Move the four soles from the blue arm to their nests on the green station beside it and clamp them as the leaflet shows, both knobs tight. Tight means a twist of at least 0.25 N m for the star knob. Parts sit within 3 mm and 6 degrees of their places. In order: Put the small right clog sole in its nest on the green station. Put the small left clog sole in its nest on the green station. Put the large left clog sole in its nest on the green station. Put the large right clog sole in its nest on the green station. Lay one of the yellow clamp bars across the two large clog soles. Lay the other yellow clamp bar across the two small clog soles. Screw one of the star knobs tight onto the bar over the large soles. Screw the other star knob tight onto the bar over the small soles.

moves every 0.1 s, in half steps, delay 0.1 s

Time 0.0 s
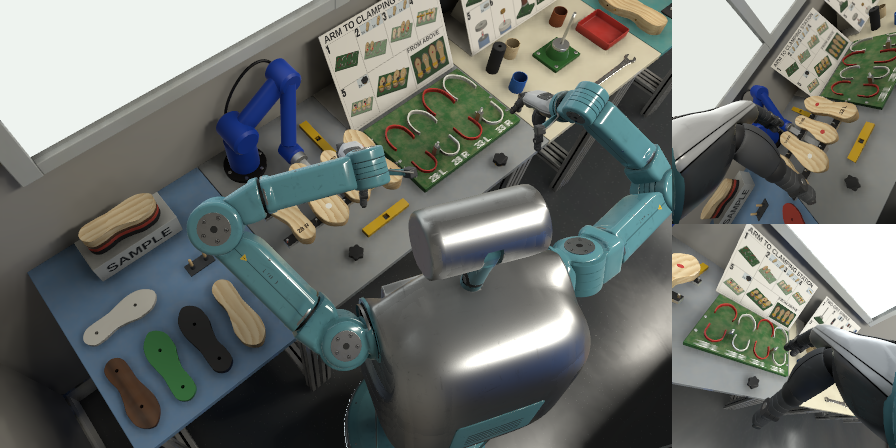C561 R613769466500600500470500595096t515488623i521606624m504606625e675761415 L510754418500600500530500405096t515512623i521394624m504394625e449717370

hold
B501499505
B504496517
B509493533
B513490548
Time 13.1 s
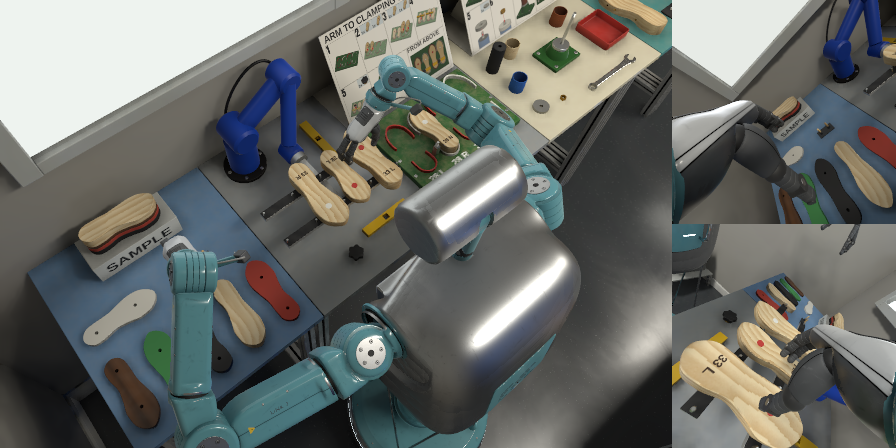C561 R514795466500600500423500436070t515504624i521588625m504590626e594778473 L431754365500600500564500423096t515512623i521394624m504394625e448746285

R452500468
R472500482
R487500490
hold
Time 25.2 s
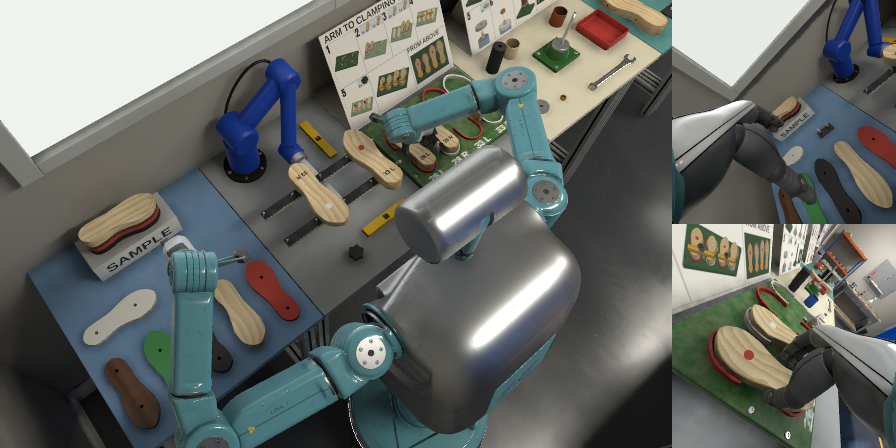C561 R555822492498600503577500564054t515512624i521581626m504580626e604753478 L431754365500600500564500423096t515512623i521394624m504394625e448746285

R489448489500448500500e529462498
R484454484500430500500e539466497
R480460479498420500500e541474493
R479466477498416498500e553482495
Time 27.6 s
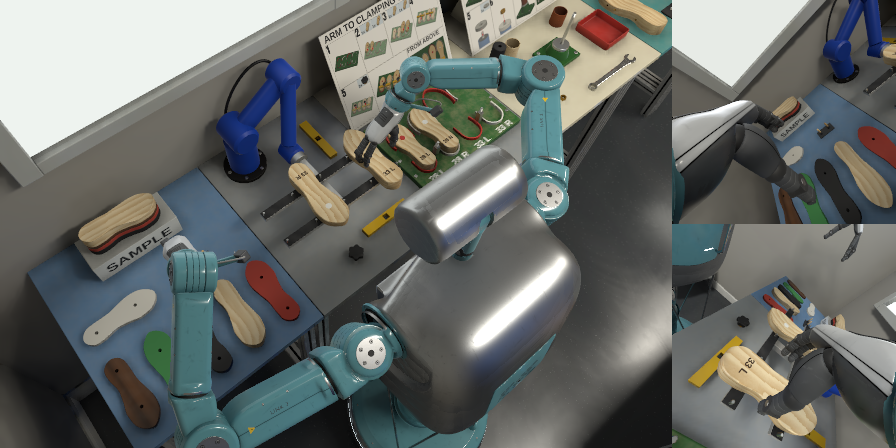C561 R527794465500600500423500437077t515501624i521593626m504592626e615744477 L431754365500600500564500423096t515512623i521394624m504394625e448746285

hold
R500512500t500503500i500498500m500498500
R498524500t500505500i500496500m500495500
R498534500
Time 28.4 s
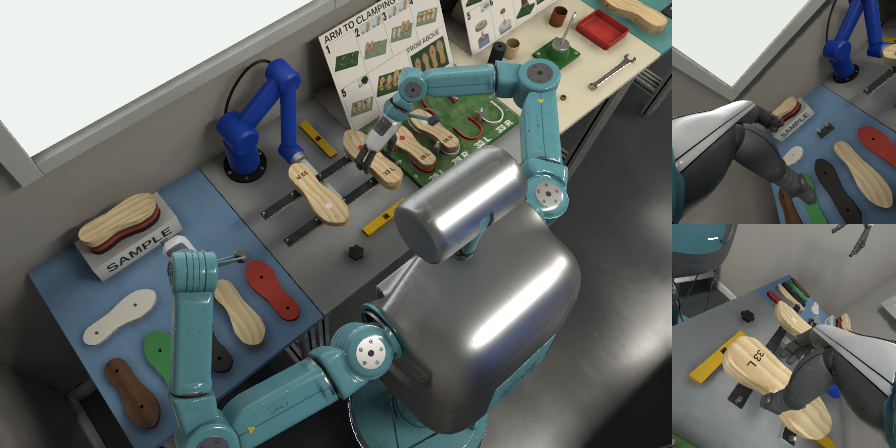C561 R527803465499600500423499436063t515508624i521586626m504585626e614746477 L431754365500600500564500423096t515512623i521394624m504394625e448746285

R500516500t500504500i500496500m500495500
Rt500504500i500496500m500494500
Rt500504500i500495500m500494500
Rt500504500i500495500m500499500
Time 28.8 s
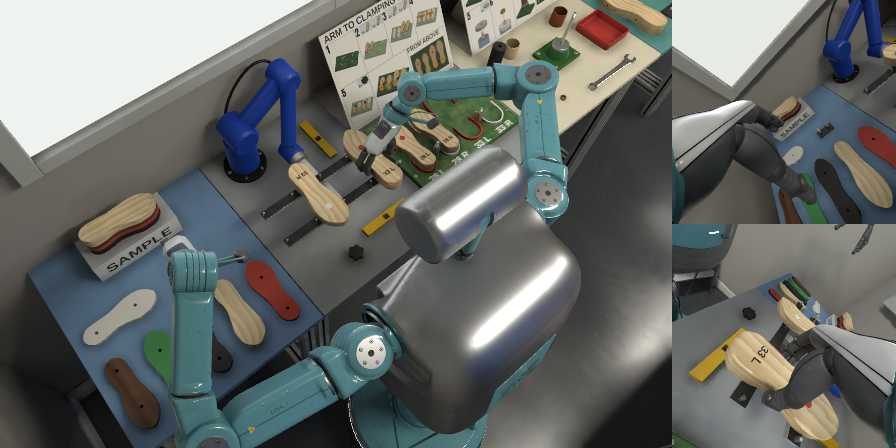C561 R527805465499600500423499436053t515512624i521581626m504579626e614748477 L431754365500600500564500423096t515512623i521394624m504394625e448746285

Rt500499500i500495500
Ri500495500
Ri500498500
Rt501510499i500494499m500496499
Rt502521497i500488497m500492498
Rt502528494i500483496m501490497
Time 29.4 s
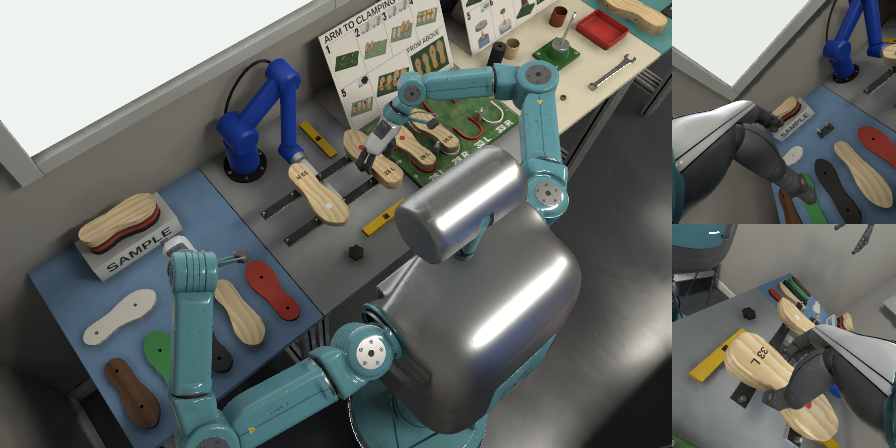C561 R527805465499600500423499436048t515513624i521575625m504577625e614748477 L431754365500600500564500423096t515512623i521394624m504394625e448746285

hold
Rt502527494i499482496m500490497
R500490500
R500472500
R505456505
R514448516
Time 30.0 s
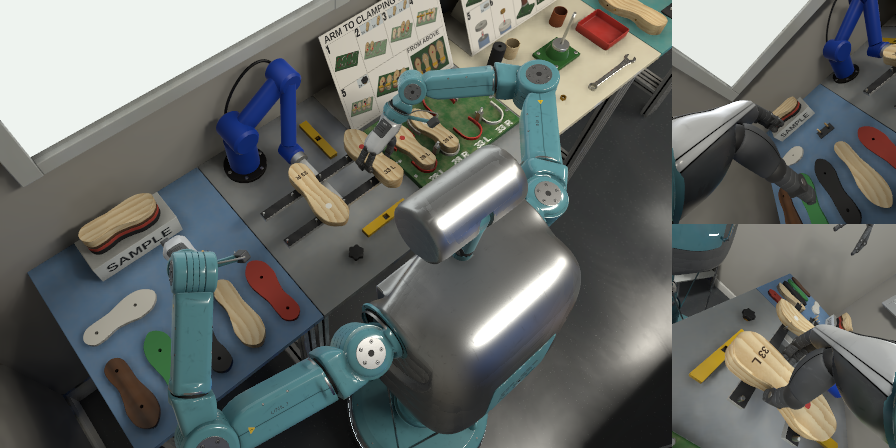C561 R527803465499600500423499436046t515515624i521575625m504577625e614747477 L431754365500600500564500423096t515512623i521394624m504394625e448746285

R538462537
R565490563e549504492
R583516581e558510489
R588524586e556514487
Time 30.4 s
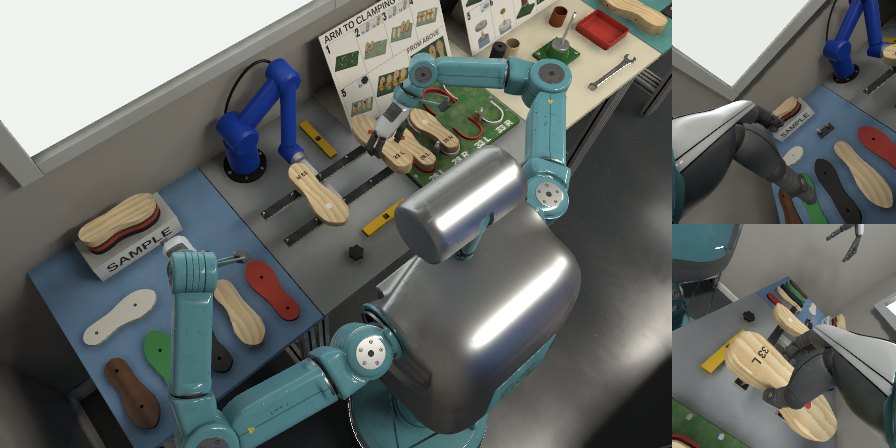C561 R534796472499600500423499436046t515515624i521575625m504577625e621746476 L431754365500600500564500423096t515512623i521394624m504394625e448746285

R588524586e544516489
R588522586502500498500e538514489
R588522588e530512490
R588522588t500527494m501490498e517508494
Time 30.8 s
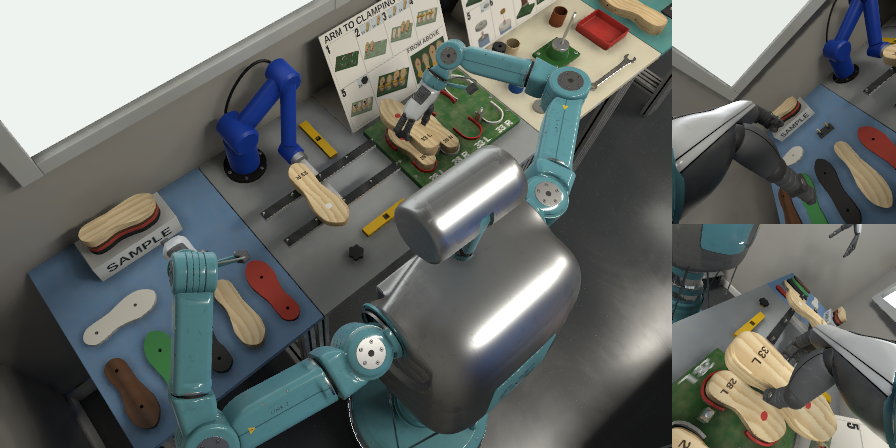C561 R554801490499600500423499436046t515515624i521575625m504577625e631749473 L431754365500600500564500423096t515512623i521394624m504394625e448746285

R588524588
R588524588
R583522581
R573520574
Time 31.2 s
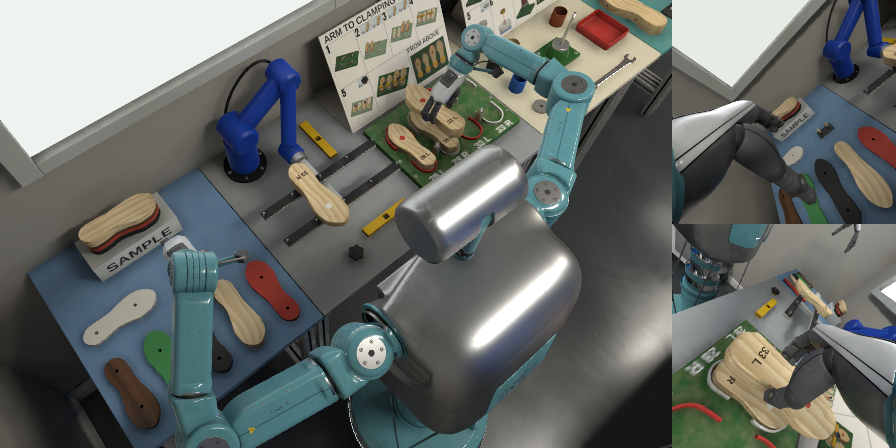C561 R573806508499600500423499436046t514515624i521575625m504577625e633752472 L431754365500600500564500423096t515512623i521394624m504394625e448745285

R559520560
R541524541
R523522525
R509514511
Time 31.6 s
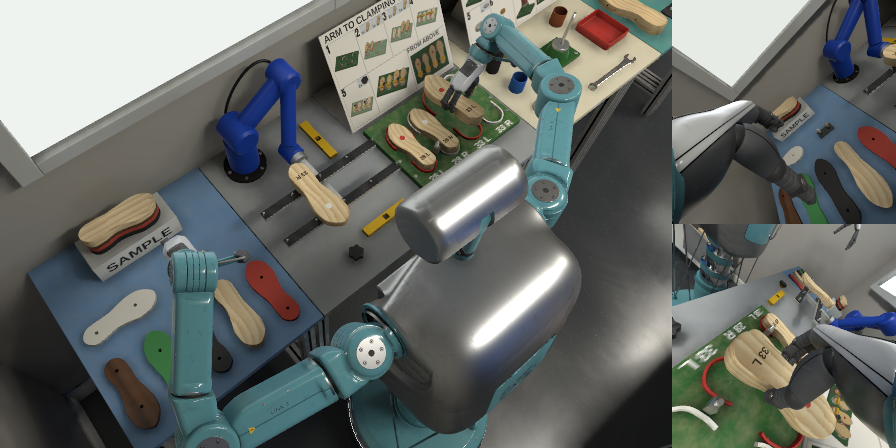C561 R587811520499600500423499436046t514515624i521575625m504577625e627755474 L431754365500600500564500423096t515512623i521394624m504394625e448745285

R501508504
R498502502502500498500
Rt503527494
hold
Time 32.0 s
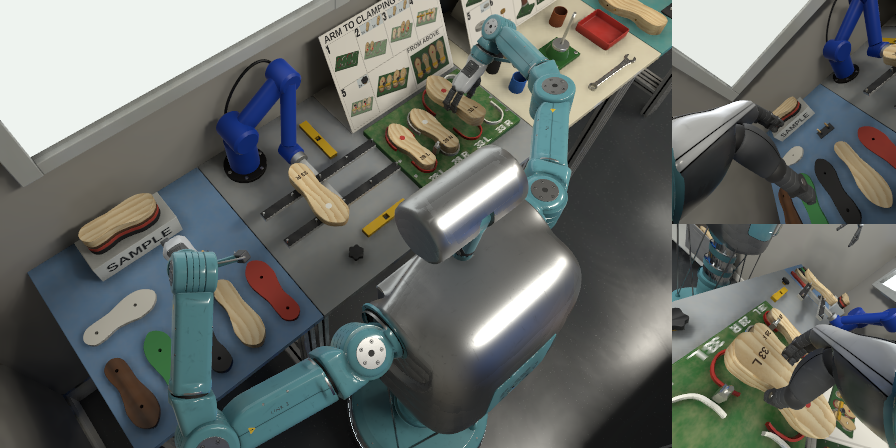C561 R588813522500600500423500436046t514515624i521575625m504577625e625756475 L431754365500600500564500423096t515512623i521394624m504394625e448745285

hold
R502508496502502502500
R503518494505504505500
R503528494505504505500
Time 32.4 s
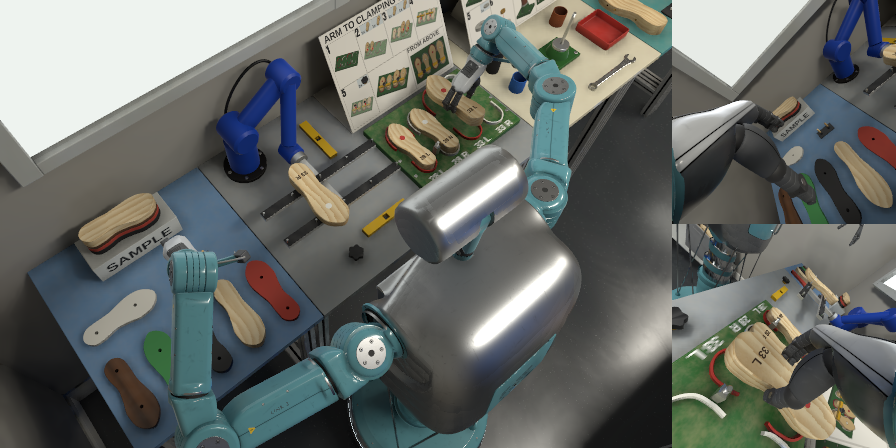C561 R588814522500600501423500436046t515515624i521575625m504577625e626756475 L431754365500600500564500423096t515512623i521394624m504394625e448745285

R502534498e506506499
R500534500500502502500
R500530500
R500524500
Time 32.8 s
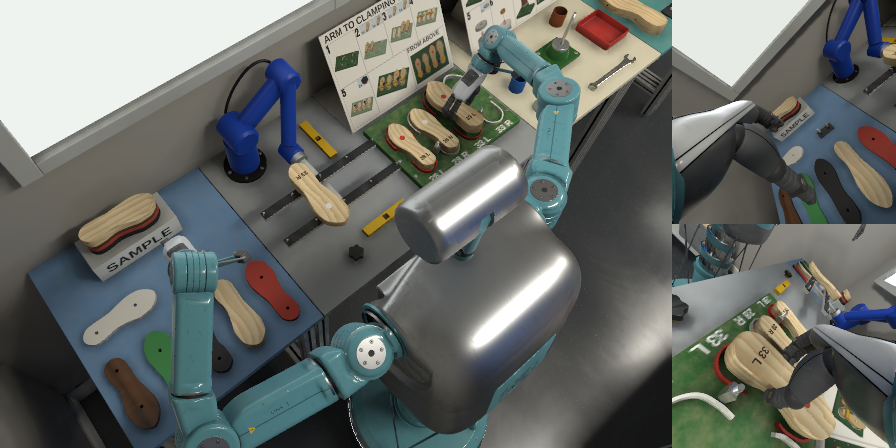C561 R588821521497600503421500438046t515515624i521575625m504577625e629757474 L431754365500600500564500423096t515512623i521394624m504394625e448746285

R500518500
R500512500
R500508500
R500504500
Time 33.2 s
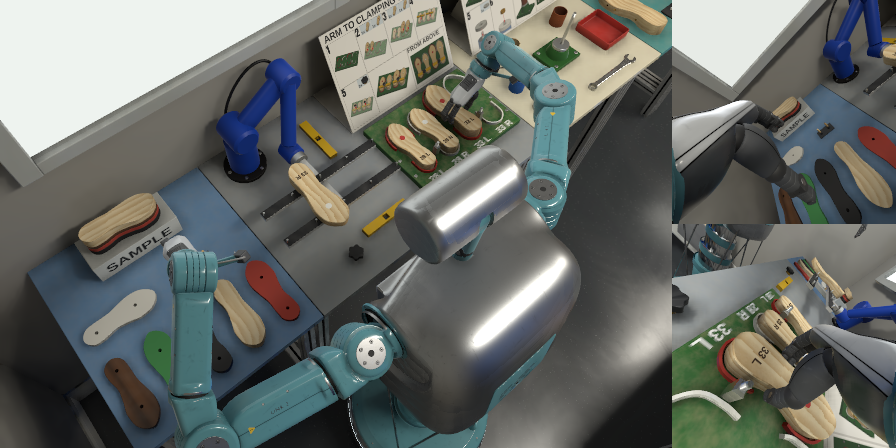C561 R588825521497600503421500438046t515515624i521575625m504577625e628759474 L431754365500600500564500423096t515512623i521394624m504394625e448746285

hold
R500500500
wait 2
R500502500t501514498i500491499m500495499
Rt500501500i500499500m500499500
Rt500499500i500501500m500501500
Rt500499500i500502500m500502500
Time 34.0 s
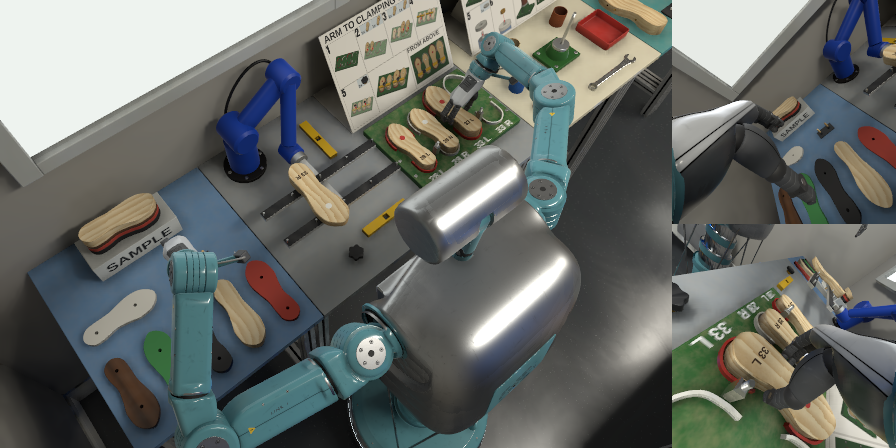C561 R588826521497600503421500438049t515513624i521576625m504578626e628760474 L431754365500600500564500423096t515512623i521394624m504394625e448746285

Rt500499500i500502500m500502500
R500494500t500498500i500503500m500503500
R500476500t500493500i500509500m500508500
R496456498t500489500i500513500m500512500
R478444483i500512500m500511500
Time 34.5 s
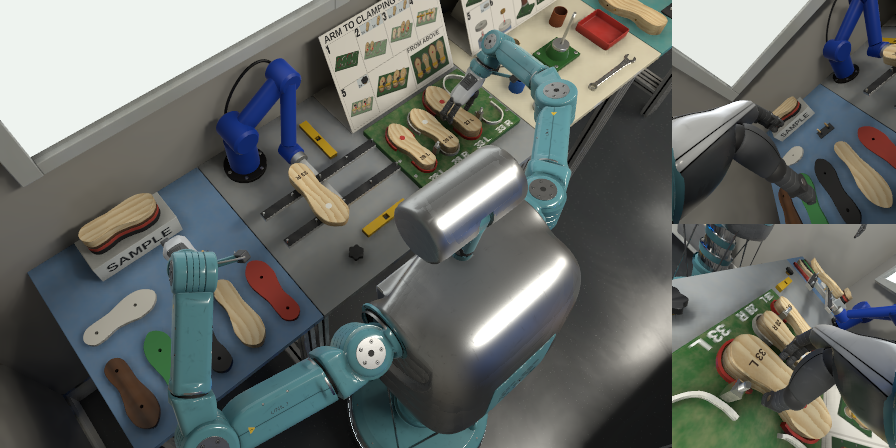C561 R588822521497600503421500438061t515508624i521583625m504584626e628759474 L431754365500600500564500423096t515512623i521394624m504394625e448746285

R456444464
R430456445e523474493
R412472431
R403480425498498500500
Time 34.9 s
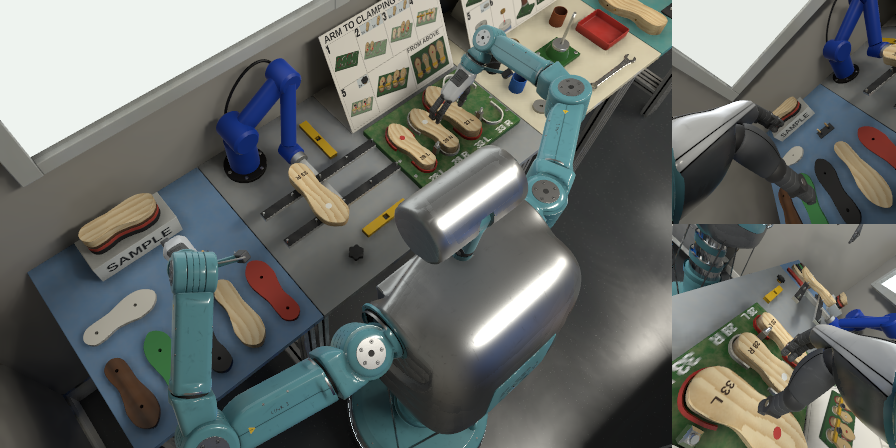C561 R577812513498600504421500438077t515501624i521592625m504593626e633754472 L431754365500600500564500423096t515512623i521394624m504394625e448746285

R403480425
R403476425498500500500
R405474424498500500500e466484512
R403472423e458480513
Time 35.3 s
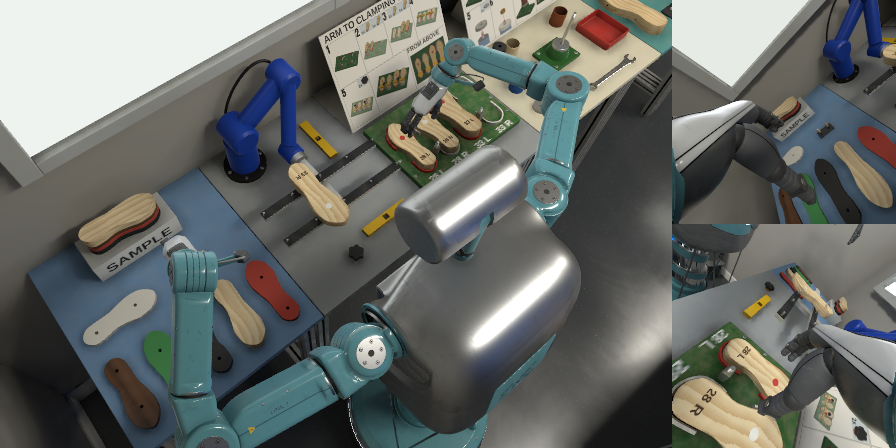C561 R556808497499600503422501438077t515501624i521592625m504593626e631752473 L431754365500600500564500423096t515512623i521394624m504394625e448746285

R405472426498498500500e448480514
R405474426
R405474426
R405472426
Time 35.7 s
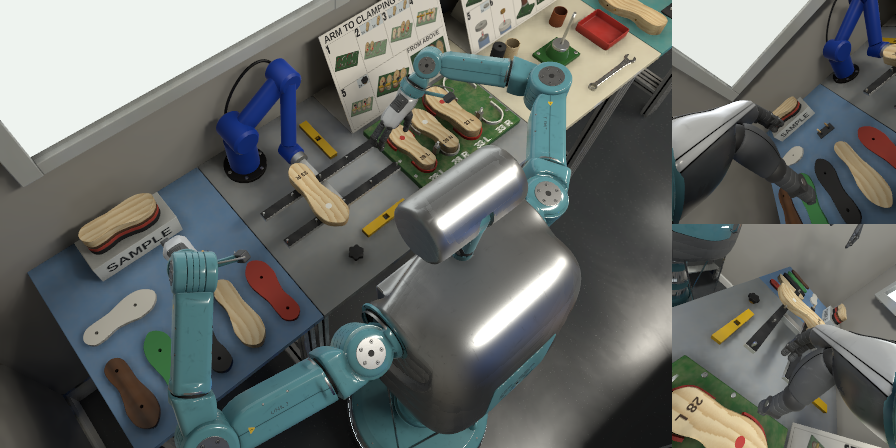C561 R535802482499600502422501437077t515501624i521592625m504593626e620748476 L431754365500600500564500423096t515512623i521394624m504394625e448746285

R405472426498500500500e421476504
R405474426e413472499
R405476426e410480495
R403486425498498500500e405488488
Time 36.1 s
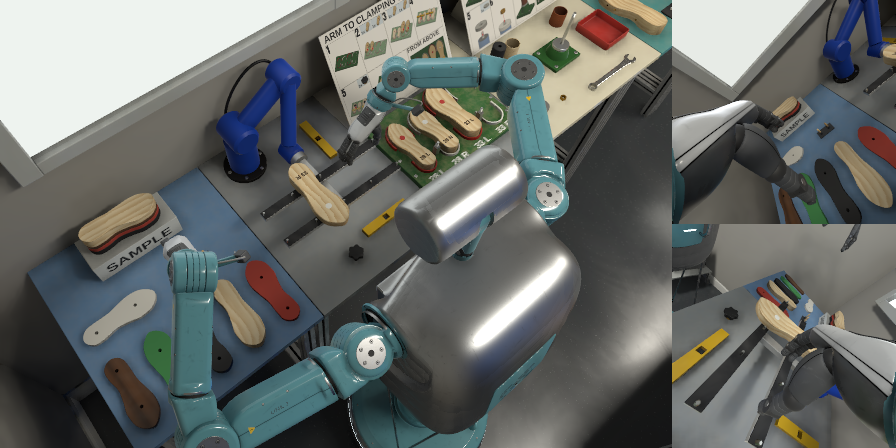C561 R514796466500600501422501437077t515501624i521592625m504593626e604743477 L431754365500600500564500423096t515512623i521394624m504394625e448746285

R404494428e402490482
R410500430e410488475
R421502438
R438500450
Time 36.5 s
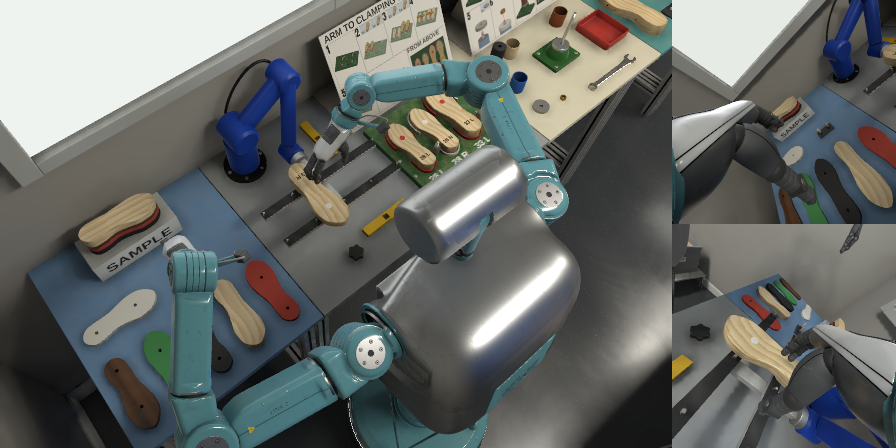C561 R494795452501600500423501436077t515501624i521592625m504593626e583741474 L431754365500600500564500423096t515512623i521394624m504394625e448746285

R454502464
R472500480
R487500490
hold
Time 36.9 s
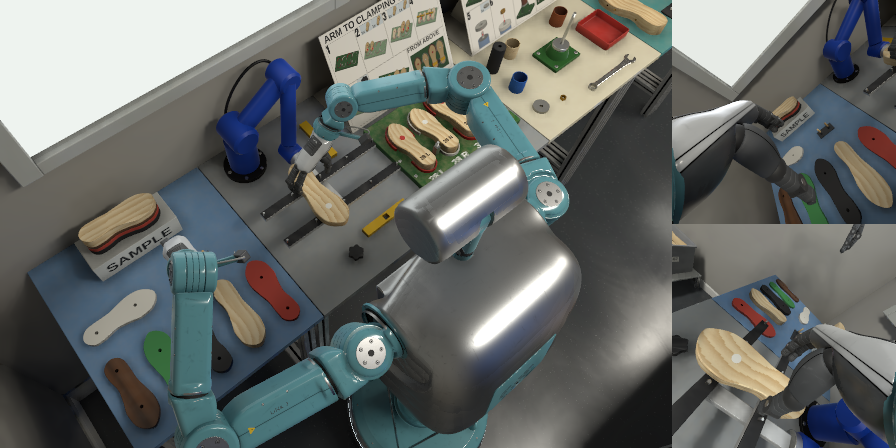C561 R485795445501600500423501436077t515501624i521592625m504593626e573741470 L431754365500600500564500423096t515512623i521394624m504394625e448745285

hold
hold
R500510500t501505500i500495500m500495500
R500520500
R500530500t500505500i500495500m500495500
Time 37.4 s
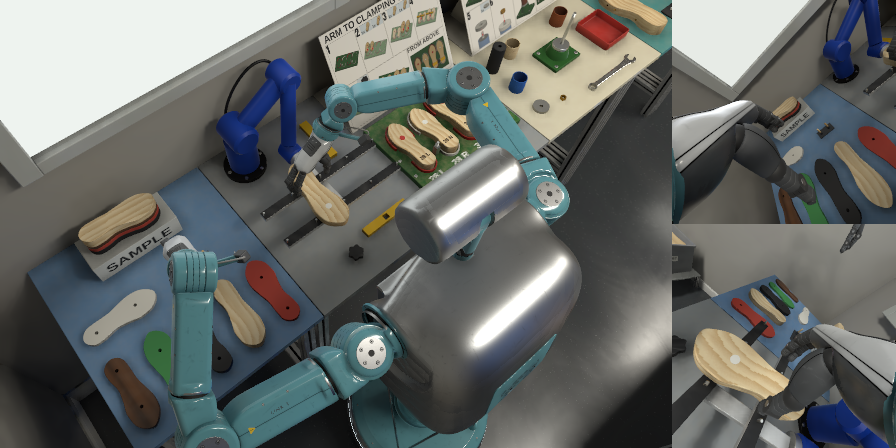C561 R485796445500600501423500436075t515502624i521591625m504592626e572741470 L431754365500600500564500423096t515512623i521394624m504394625e448745285

R498534500500500502500t500505500i500495500m500495500
R500532500t500505500i500495500m500495500
R500526502t500505500i500495500m500495500e500510502
R500520502t500505500i500495500m500495500e498504500
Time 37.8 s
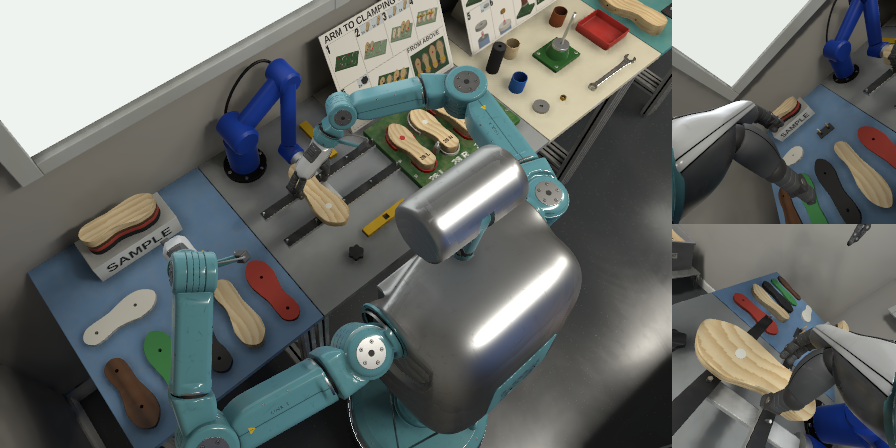C561 R485802445499600500423500436062t515508624i521584625m504585626e572745470 L431754365500600500564500423096t515512623i521394624m504394625e448745285

R500514500t500505500i500495500m500495500
Rt500504500i500495500m500494500
Rt500504500i500499500m500494500
Rt500499500m500494500
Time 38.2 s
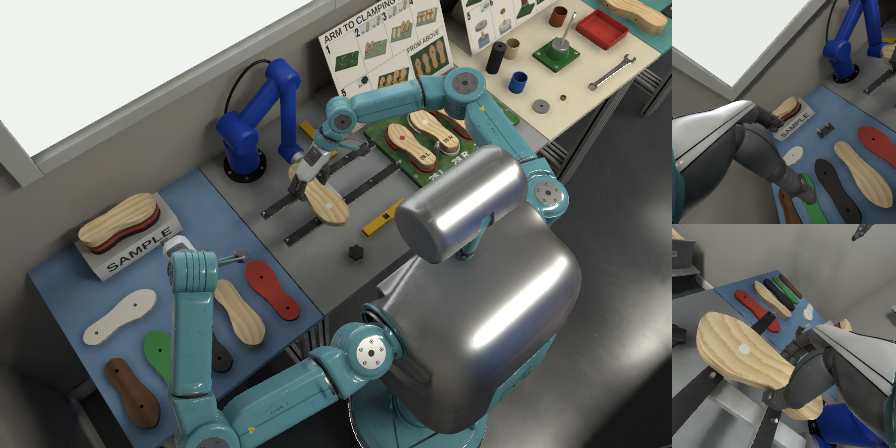C561 R485805445499600500423500436051t515513624i521579625m504579626e572746470 L431754365500600500564500423096t515512623i521394624m504394625e448745285

Rt500509499i500494499m500497499
Rt501519497i500487498m500495498
Rt502528494i500483497m500492497
hold
Rt502527494i499482496m500490497
Ri499482497
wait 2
R500482500
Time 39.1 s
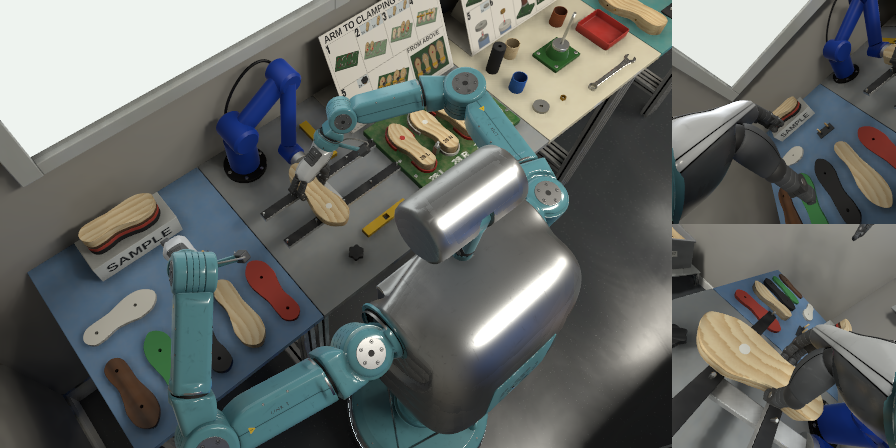C561 R485805445499600500423500436047t515515624i521577625m504576625e572746470 L431754365500600500564500423096t515512623i521394624m504394625e448745285

R502462502
R509446507500508500500
R522444519500516500500
R551462543500530500500e570458521
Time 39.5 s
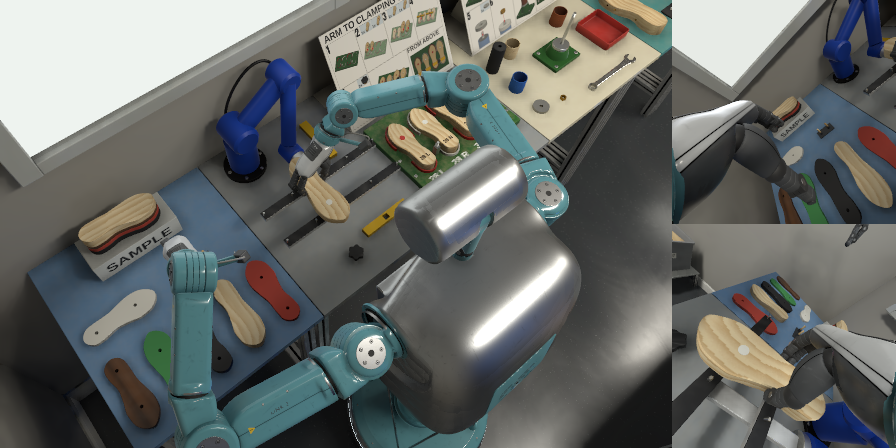C561 R486799446499600500422500438047t515515624i521577625m504576625e573743471 L431754365500600500564500423096t515512623i521394624m504394625e448745285

R577486562500544500500e599460527
R590498572498554500500e612462520 Le500500500
R592498572498558500500e610464510
R590496570500560500500e605462499
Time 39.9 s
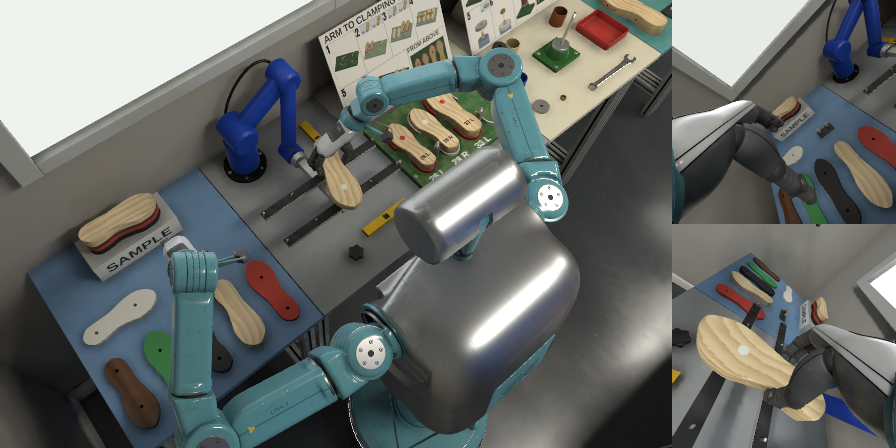C561 R500794457499600501407500464047t515515624i521577625m504576625e592734475 L431754365500600500564500423096t515512623i521394624m504394625e448746285

R588502569498562498500
R584502569498566498500
R584504567498568498500e584506492
R582506567500568498500e581524494
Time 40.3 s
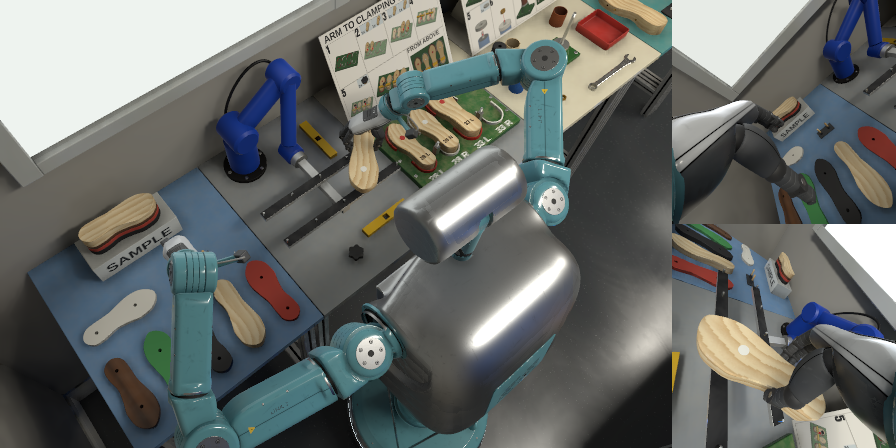C561 R519794471500600500400500509047t515515624i521577625m504576625e614729473 L431754365500600500564500423096t515512623i521394624m504394625e448746285

R582510567500568498500e575536493
R582512567500570498500e562538492
R580510566500572498500e556528489
R580510566500572498500e546518488
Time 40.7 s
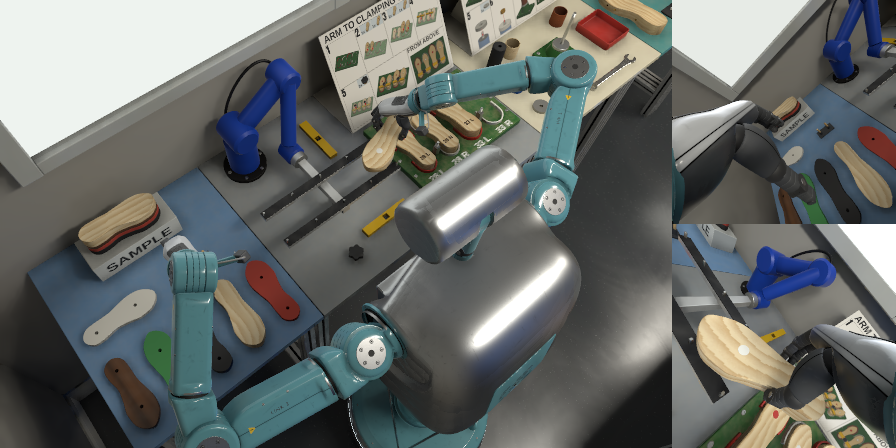C561 R537796485500600500417500556047t515515624i521577625m504576625e630735471 L431754365500600500564500423096t515512623i521394624m504394625e448746285

R580512566500572498500e538516489
R580510566500572498500e531524492
R582510567500570498500
R584512567500570498500
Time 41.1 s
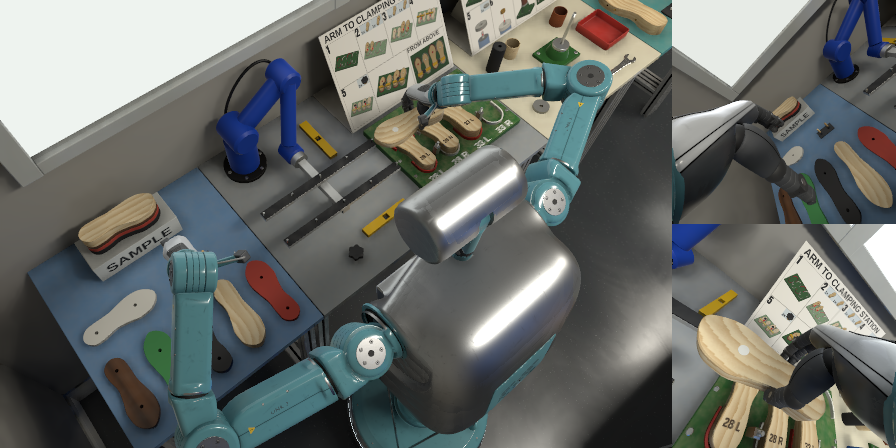C561 R555798499500600500456500590047t515515624i521577625m504576625e638740469 L431754365500600500564500423096t515512623i521394624m504394625e448746285

R584512569500570498500
R584510569500570498500
R584510569500568498500
R586512569500566498500
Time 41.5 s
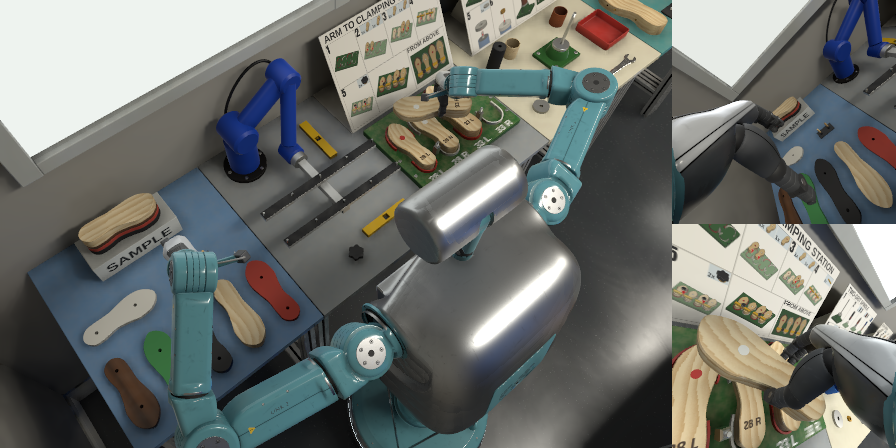C561 R573801513500600500506500600047t515515624i521577625m504576625e642744467 L431754365500600500564500423096t515512623i521394624m504394625e448746285

R588512571498564498500e494500503
R590512572498562498500e489498507
R588512571500558498500e487498508
R579518564500550498500e483500510
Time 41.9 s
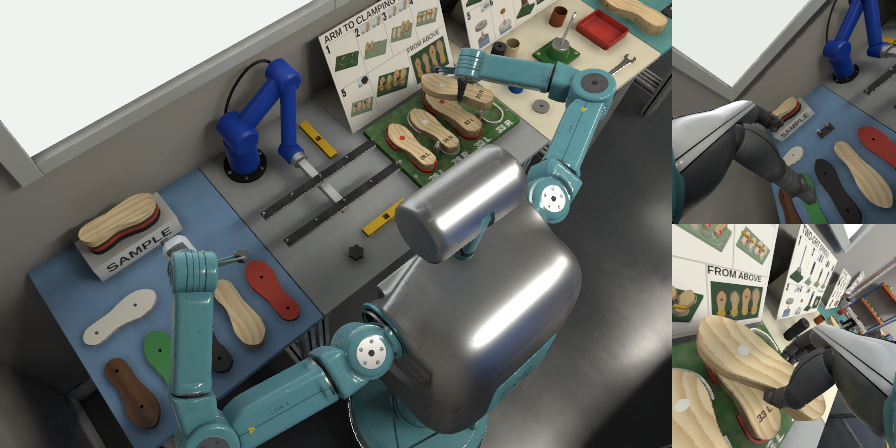C561 R592803527500600499550501586047t515515624i521577625m504576625e641744468 L431754365500600500564500423096t515512623i521394624m504394625e448745285

R562524552500542500500e476502511
R536534531500530500500
R513540512500518498500
R500530502502508498500
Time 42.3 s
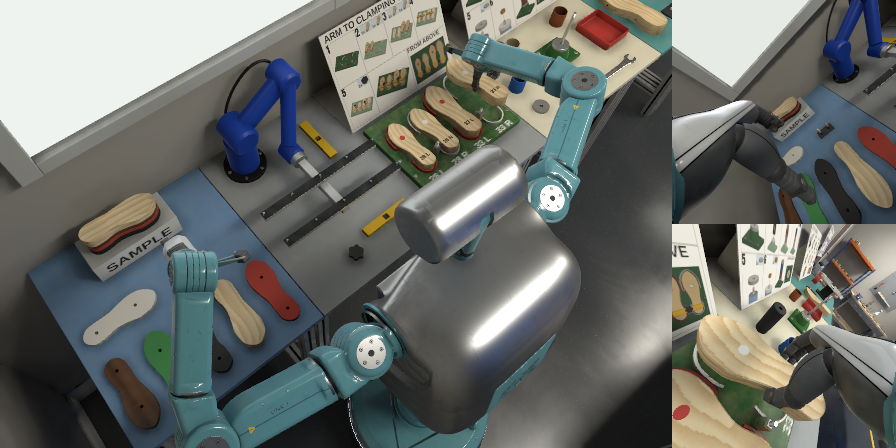C561 R605809538499600499575501567047t515515624i521577625m504576625e638745470 L431754365500600500564500423096t515512623i521394624m504394625e448746285

R498516500e498514502
hold
hold
hold
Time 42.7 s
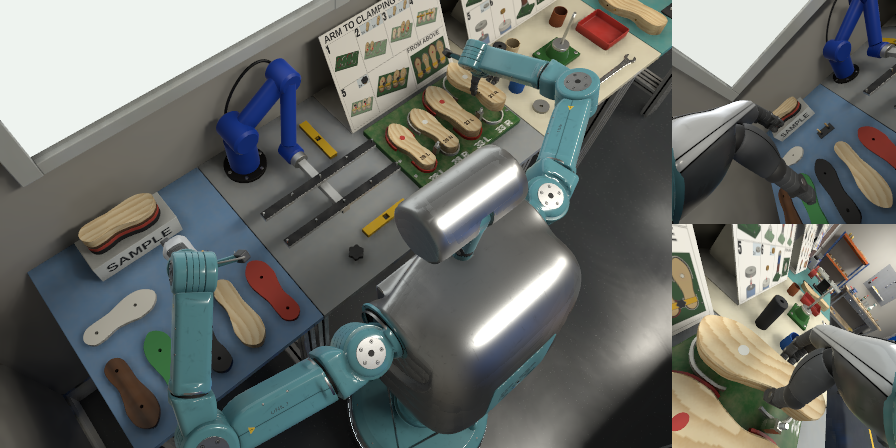C561 R605813538500600500577500564047t515515624i521577625m504576625e636747471 L431754365500600500564500423096t515512623i521394624m504394625e448745285

hold
R504508500504500502500
R506516499505500507500
R506526499505500507500
